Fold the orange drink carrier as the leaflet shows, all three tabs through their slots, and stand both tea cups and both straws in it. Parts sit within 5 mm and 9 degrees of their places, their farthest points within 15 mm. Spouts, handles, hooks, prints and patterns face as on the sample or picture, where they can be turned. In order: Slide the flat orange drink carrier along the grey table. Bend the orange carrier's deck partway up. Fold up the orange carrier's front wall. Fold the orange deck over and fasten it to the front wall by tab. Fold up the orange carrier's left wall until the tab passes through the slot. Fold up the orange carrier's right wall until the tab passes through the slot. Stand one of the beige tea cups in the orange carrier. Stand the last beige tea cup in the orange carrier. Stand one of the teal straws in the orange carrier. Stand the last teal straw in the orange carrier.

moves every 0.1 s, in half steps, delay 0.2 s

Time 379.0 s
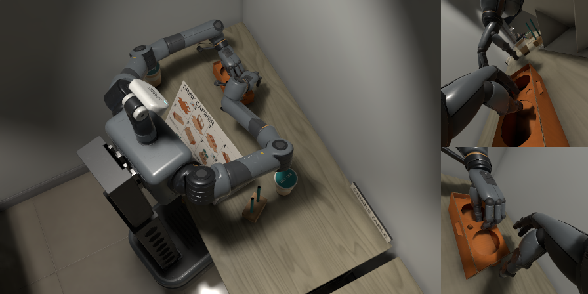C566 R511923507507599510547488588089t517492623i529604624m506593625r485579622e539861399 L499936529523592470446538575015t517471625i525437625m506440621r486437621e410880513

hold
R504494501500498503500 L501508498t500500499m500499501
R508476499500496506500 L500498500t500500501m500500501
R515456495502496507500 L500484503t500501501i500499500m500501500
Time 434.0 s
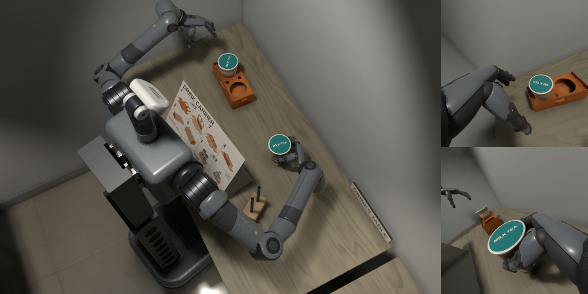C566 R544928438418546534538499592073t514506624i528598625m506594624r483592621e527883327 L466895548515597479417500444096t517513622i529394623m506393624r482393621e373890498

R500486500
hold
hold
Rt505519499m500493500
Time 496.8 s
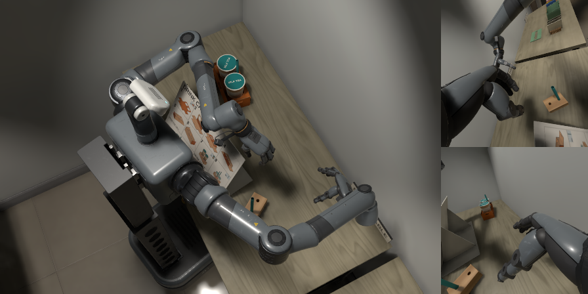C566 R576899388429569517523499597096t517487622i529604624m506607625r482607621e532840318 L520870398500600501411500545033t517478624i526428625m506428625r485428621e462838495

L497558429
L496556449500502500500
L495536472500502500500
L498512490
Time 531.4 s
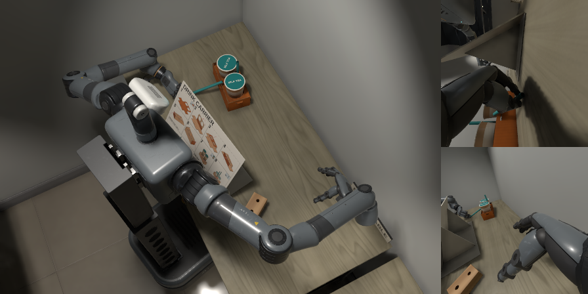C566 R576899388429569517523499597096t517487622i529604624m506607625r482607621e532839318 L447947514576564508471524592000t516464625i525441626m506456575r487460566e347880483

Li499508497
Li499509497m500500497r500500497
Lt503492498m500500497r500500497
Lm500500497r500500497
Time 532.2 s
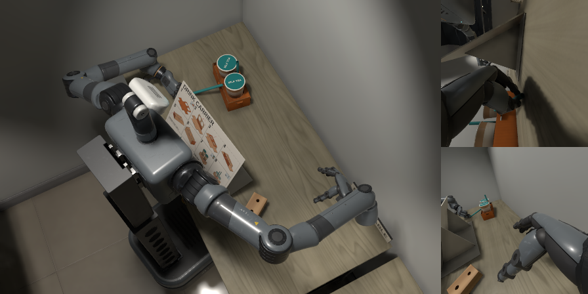C566 R576899388429569517523499597096t517487622i529604624m506607625r482607621e532839318 L447947514576564508471524592000t516463623i525442625m506456569r487460561e347880483

L493472496m500500501
L488470495e484474500
L487472497
L490478497
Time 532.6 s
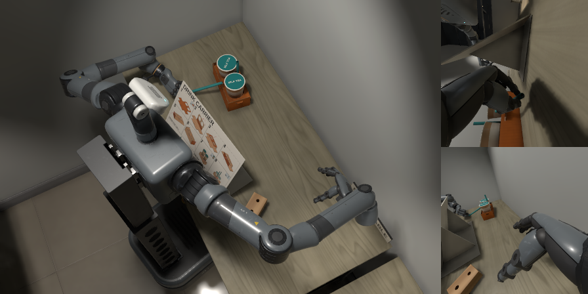C566 R576899388429569517523499597096t517487622i529604624m506607625r482607621e532839318 L446942514576564508470524592000t516464624i525441625m506456568r487459560e345877482

L494488498
hold
hold
hold
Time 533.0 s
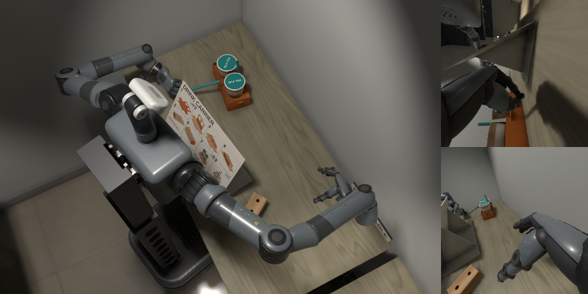C566 R576899388429569517523499597096t517487622i529604624m506607625r482607621e532839318 L444939513576564508470524592000t516464624i525441625m506456568r487459560e343873482

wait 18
L497492500495500503500
L496484499488502508500
L493478496481502513500
L490472497477502517500
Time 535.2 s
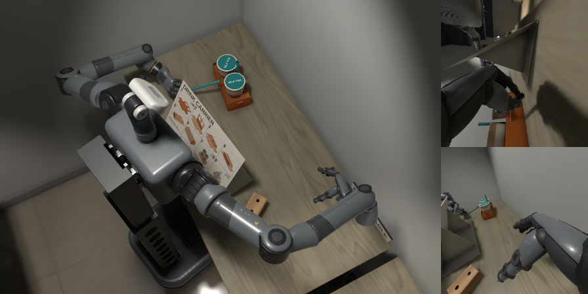C566 R576899388429569517523499597096t517487622i529604624m506607625r482607621e532839318 L444939513576564507470525592000t516464624i525441625m506456568r487459560e343873482

L491466498475502520500e505466525
L493462499473502522500e509466529
L493460502473502522500e510486519
L495458503472500523500e510490516
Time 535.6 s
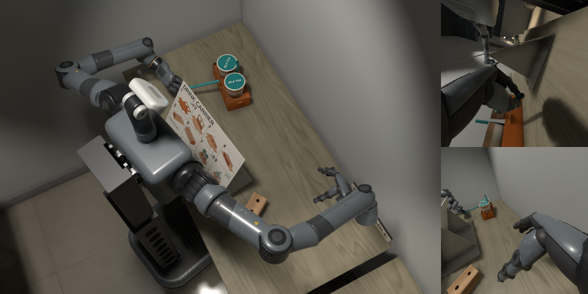C566 R576899388429569517523499597096t517487622i529604624m506607625r482607621e532839318 L442932512567574494468536588000t516464624i525441625m506456568r487459560e344867487

L497458503474500525500e513484522
L499458504475500523500e514490520
L502458507476500525500e516498519
L505458507478500526500t503494499r500500501e517504517
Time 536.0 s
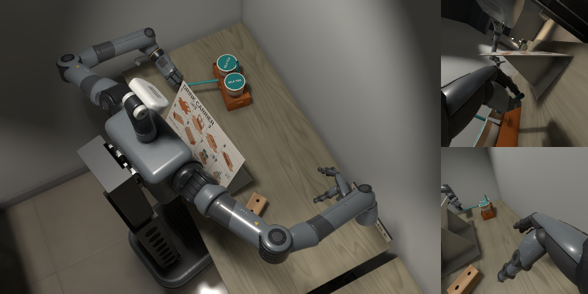C566 R576899388429569517523499597096t517487622i529604624m506607625r482607621e532839318 L440923512552582478460546579000t516464624i525441625m506456568r487459560e346863491

L509456508478498526500e518504518
L512458508477496527500
L513458506478496529500
L516458506481496528500e523488525
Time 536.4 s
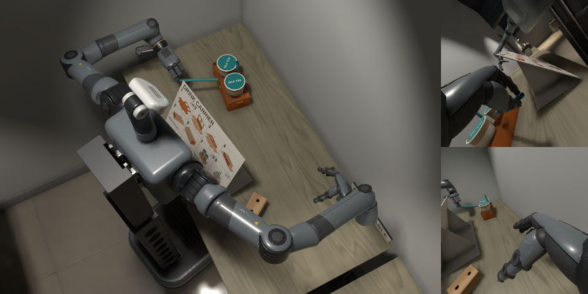C566 R576899388429569517523499597096t517487622i529604624m506607625r482607621e532839318 L440914513536586464450550571000t517464624i525441625m506456568r487459561e350863495

L519460506481494528500e523504519
L523460507481492528500
L523462507481492528500
L525462505484490528500
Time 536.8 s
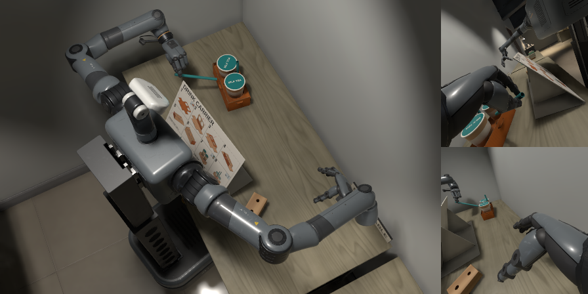C566 R576899388429569517523499597096t517487622i529604624m506607625r482607621e532839318 L443906514520586453438548562000t517464624i525441625m506456568r487459561e355861500

L529466503485488530500
L531468503487486528500
L534470500487484528500
L534472500487484528500
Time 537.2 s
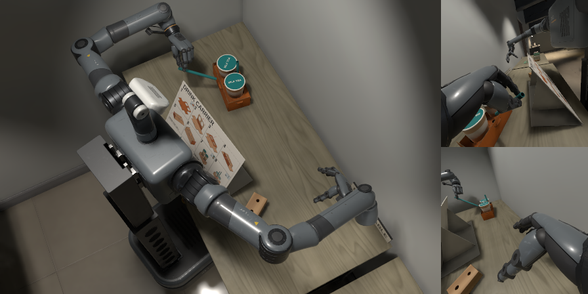C566 R576899388429569517523499597096t517487622i529604624m506607625r482607621e532839318 L448896515503581441422538550000t517464624i525441625m506456568r487459561e360858506

L534476500488482526500
L535478499489478525500t501494498i500505499
L535482499489478522500
L535484499489478522500
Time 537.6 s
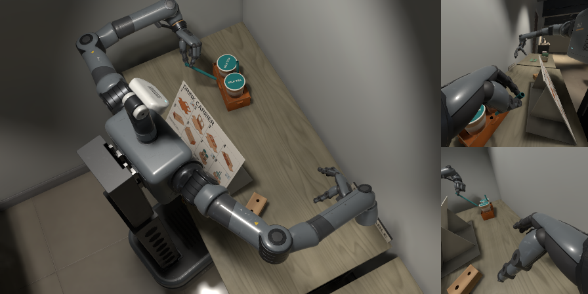C566 R576899388429569517523499597096t517487622i529604624m506607625r482607621e532839318 L455891515494575434411526538000t517464624i525441625m506456568r487459561e365856509

L536486501489474522500
L536488501490472521500
L533490502490474521500e506480505
L533490502492474519500
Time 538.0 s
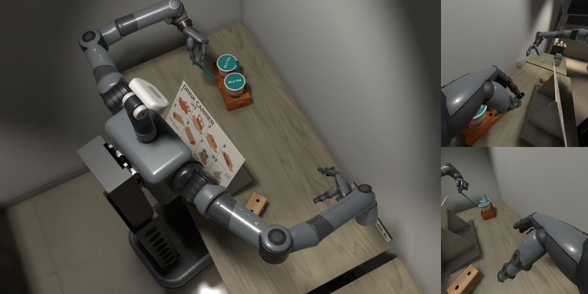C566 R576899388429569517523499597096t517487622i529604624m506607625r482607621e532839318 L464886514493567426402510518000t517463624i525440626m506456568r487459561e367854511

L531492503491472516500
L529496506490470515500
L526496509490470515500
L525498511490470515500
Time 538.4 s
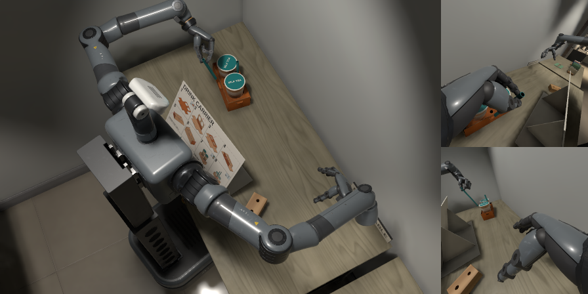C566 R576899388429569517523499597096t517487622i529604624m506607625r482607621e532839318 L471884515499561421400495497000t517463624i525440626m506456568r487459561e369850512

L524500512490468512500
L521500513488468511500
L520502514488468511500t500496499
L518502516489470509500
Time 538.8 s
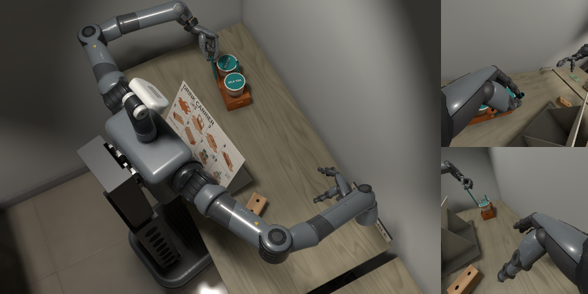C566 R576899388429569517523499597096t517487622i529604624m506607625r482607621e532839318 L477883516510556418404484478000t517463624i525440626m506456568r487459561e368847512

L515502516491472508500
L511502515489474507500
L507502511492482503500
L503502505496488502500
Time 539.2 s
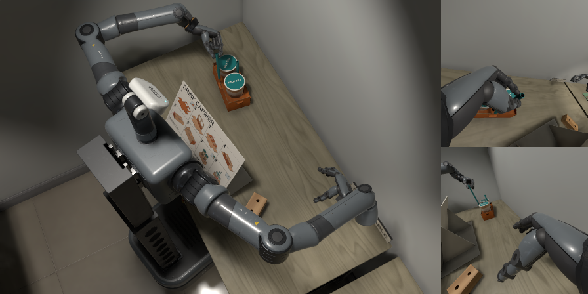C566 R576899388429569517523499597096t517487622i529604624m506607625r482607621e532839318 L482883520527549417414473456000t516463624i525441625m506456568r487459561e367844511

hold
hold
hold
hold
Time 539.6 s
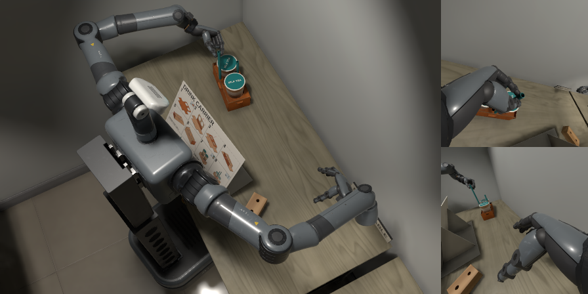C566 R576899388429569517523499597096t517487622i529604624m506607625r482607621e532839318 L483884522535546418420469449000t516463624i525441625m506456568r487459561e366842510

hold
hold
L502500501499500502500
Lt502495499
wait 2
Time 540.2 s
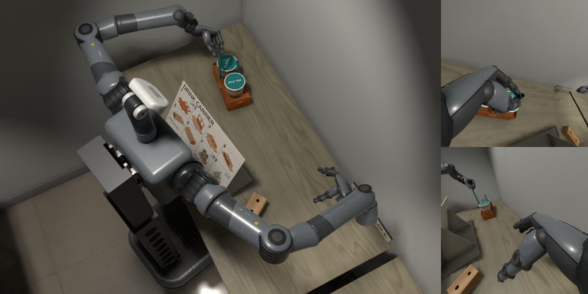C566 R576899388429569517523499597096t517487622i529604624m506607625r482607621e532839318 L484884522534546418420469449000t516463624i525441625m506456568r487459561e366842510

hold
hold
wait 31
L507510504501500498500
L518520507500500497500
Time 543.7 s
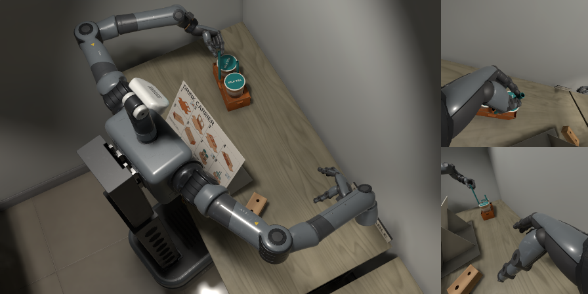C566 R576899388429569517523499597096t517487622i529604624m506607625r482607621e532839318 L484884522534546418420469449000t516463624i525441625m506456568r487459561e366842510

L522524508498500496500
L518522507
L507524504
L503522500
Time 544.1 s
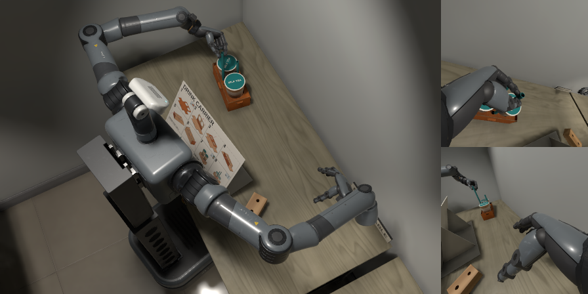C566 R576899388429569517523499597096t517487622i529604624m506607625r482607621e532839318 L487888523535545418419470449000t516463624i525441625m506456568r487459561e369847512

L498520499
L498518499
L500512500
hold
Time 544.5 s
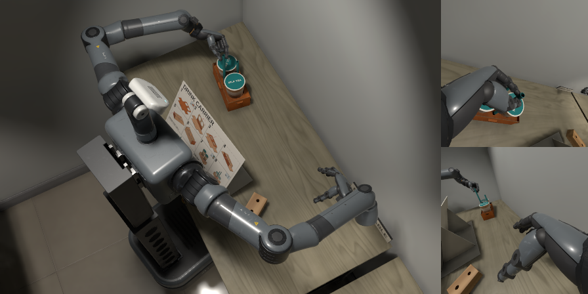C566 R576899388429569517523499597096t517487622i529604624m506607625r482607621e532839318 L488892523535545418419470449000t516463624i525441625m506456568r487459561e370851512

hold
hold
hold
hold
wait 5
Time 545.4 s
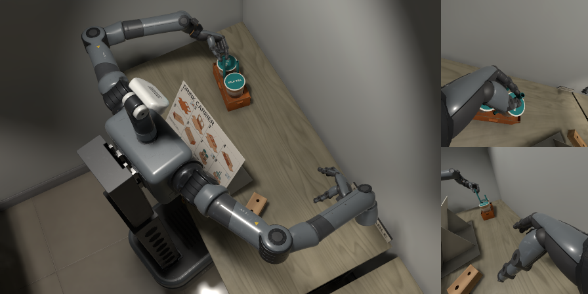C566 R576899388429569517523499597096t517487622i529604624m506607625r482607621e532839318 L488894523535545418419470449000t516463624i525441625m506456568r487459561e370852512

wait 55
L500504500e502494501
L500510500
L500512500
L500512500
L500514500
L500516500
